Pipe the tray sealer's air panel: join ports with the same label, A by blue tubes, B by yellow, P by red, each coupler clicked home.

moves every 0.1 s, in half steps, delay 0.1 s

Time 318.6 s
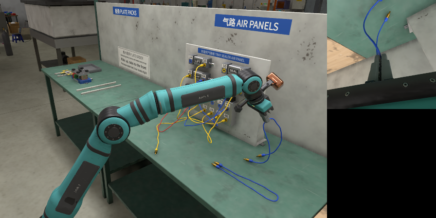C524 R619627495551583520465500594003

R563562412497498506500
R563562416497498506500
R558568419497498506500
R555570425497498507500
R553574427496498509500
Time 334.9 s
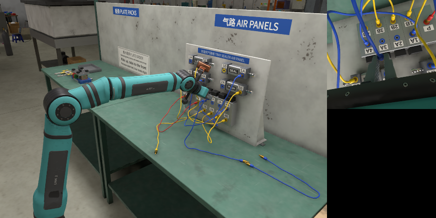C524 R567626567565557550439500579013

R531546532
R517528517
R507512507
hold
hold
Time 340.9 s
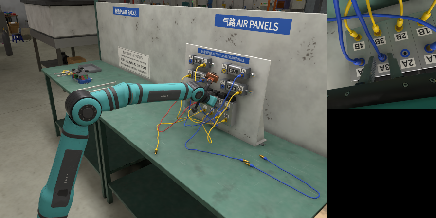C524 R579641577565557550439500579028

R489490492
R475478481
R454458465
R431442446
R413436433
R401436422
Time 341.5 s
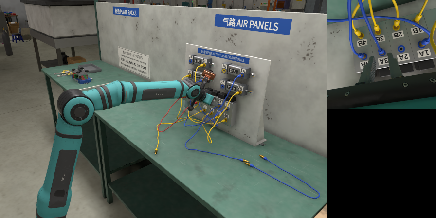C524 R568632569565557550439500579028

R394446417
R390456414500500502500
R389468412
R389480410
R401496402
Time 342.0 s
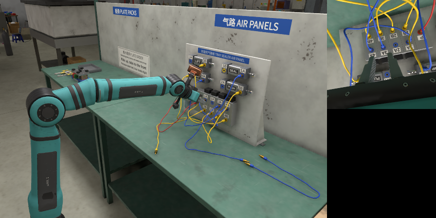C524 R547625551565557550439500579028

R421508389
R454522375500504502500
R490530368500508502500
R521538368497516504500
R547542370495522505500
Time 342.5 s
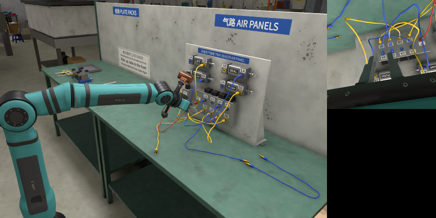C524 R541629530566557548442499581028

R562544375495528505500
R576546380495532505500
R586548388497532506500
R595550398497532507500
R604552412497532507500
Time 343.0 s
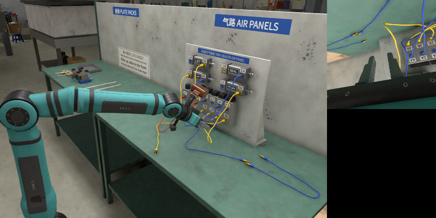C524 R556639506572561533459499591028

R613552432497532506500
R621552464497534506500
R624552499497534506500
R622550531497532506500
R616554553497532506500
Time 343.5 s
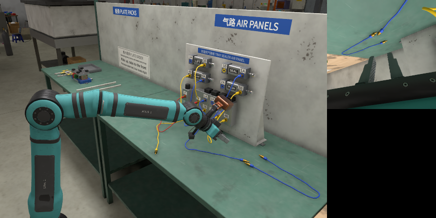C524 R579650500574566516480499598028

R606564555497532506500
R593582548499532506500
R572590530499530504500
R548586513499526504500
R526564501500518502500
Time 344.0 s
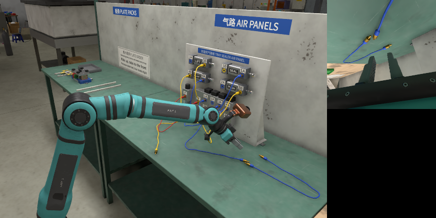C524 R597666508572569499501500600028

R511536496
hold
R500502498500502500500
hold
hold
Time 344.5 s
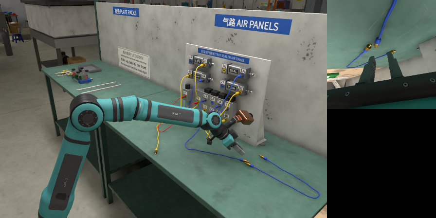C524 R599671508572570496505500600028

R502510500
R504526499
R509542498
R511548496500502500500
R509544496
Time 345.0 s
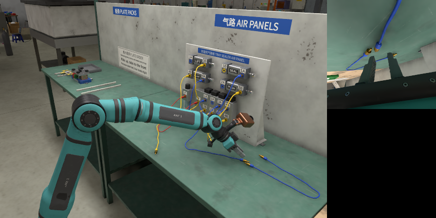C524 R600677508572570496506500600028

R507536497
R503524496
R500514498
hold
hold
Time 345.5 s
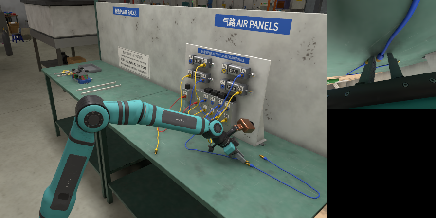C524 R601682507572570495506500600028

hold
R498498500500500500472
hold
hold
hold
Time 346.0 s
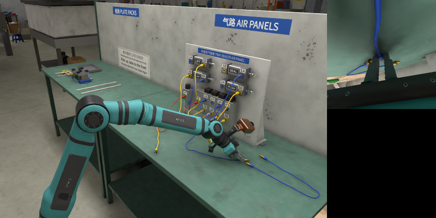C524 R601682507572570495506500600012

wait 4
R498500500
hold
R498500502
hold
hold
R490484500
R482464499
R470436484
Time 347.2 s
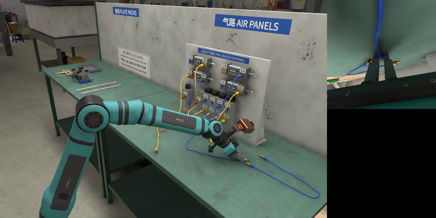C524 R600682508571570495507500600012

R463414469
R455398449500498500500
R446390439500494500500
R431386446500490500500
R414386461500486500500
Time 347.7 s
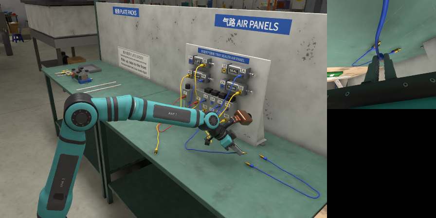C524 R593664500572570497505500600012

R402388481500484500500
R396392492500484500500
R391394504500484500500
R391394516500482500500
R392396530500482502500
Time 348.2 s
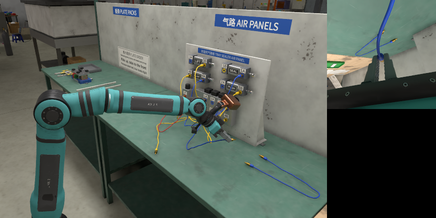C524 R573643497572569504494500600012

R396396543502482502500
R400400556502482502500
R404400565500482500500
R408402576500482500500
R413404583500484500500
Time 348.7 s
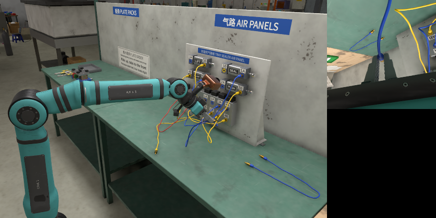C524 R551621508570570513481501598012

R417408592502484502500
R423410597502482500500
R425412604502482500500
R429416607500482500500
R430420611500482502500
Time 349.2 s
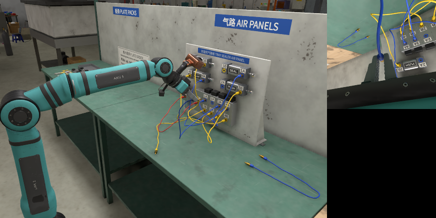C524 R537605525568570521471500596012

R433424616500482502500
R435426618502482500500
R438430623502482500500
R442436625502482500500
R447442630500482500500
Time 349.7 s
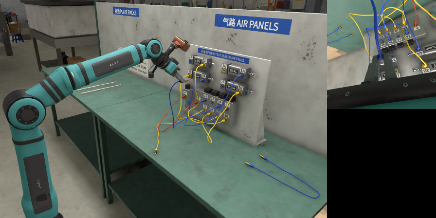C524 R523589551564571529458500591012

R452448635500482500500
R455450638502482500500
R461456641502482500500
R469458643502482500500
R481462645502482500500
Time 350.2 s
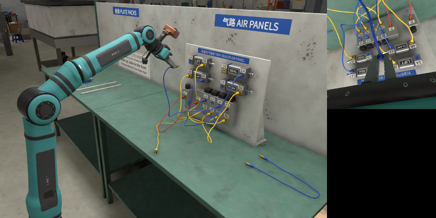C524 R515581577561571536449500586012

R495468646500484500500
R520480642500486500500
R544490635500488500500
R570504623502492500500
R585514610
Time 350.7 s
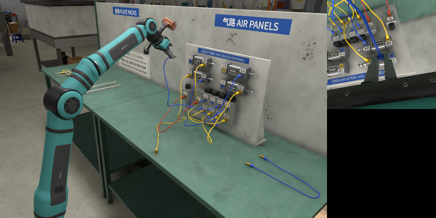C524 R517576605556571541440501580012

R581520587
R569520564
R544512535
hold
hold
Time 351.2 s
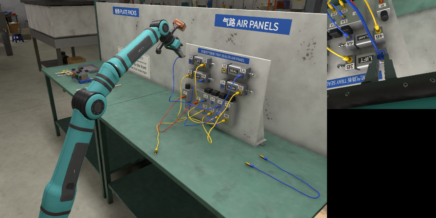C524 R531580621556571543439500579012

hold
hold
hold
hold
hold
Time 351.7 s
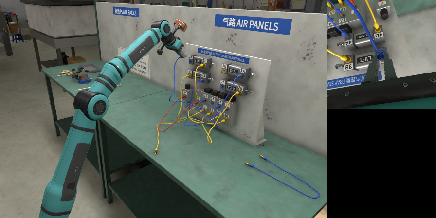C524 R532580621556571543439500579012

R499496496
R499494494
hold
hold
hold
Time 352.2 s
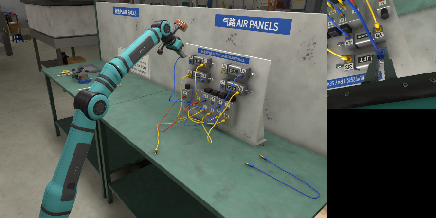C524 R532580621556571543439500579012

hold
R500512498
R504528501
R507538503500498500500
R511540506
R513532507
